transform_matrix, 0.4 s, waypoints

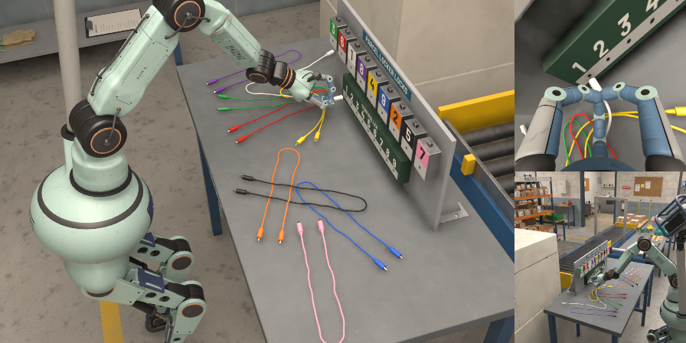R 637 78 915, 81 -17 -56, -58 -34 -74, 1, tips 0 -6 130, 9 4 133, -9 3 133. Base. Camera 71 -1322 2088, 16 70 -70, 96 -28 -6
matrix: 0.066 -0.576 0.815 0.637 -0.924 -0.343 -0.168 0.078 0.376 -0.742 -0.555 0.915; gripper: 0.001; thumb: 0.000 -0.006 0.130; index: 0.009 0.004 0.133; middle: -0.009 0.003 0.133
base: 0.000 0.000 0.000

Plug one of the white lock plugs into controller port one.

matrix: 0.066 -0.576 0.815 0.639 -0.924 -0.343 -0.168 0.078 0.376 -0.742 -0.555 0.916; gripper: 0.000; thumb: 0.000 0.003 0.125; index: -0.008 -0.004 0.119; middle: 0.008 -0.004 0.119
base: -0.001 0.000 0.000
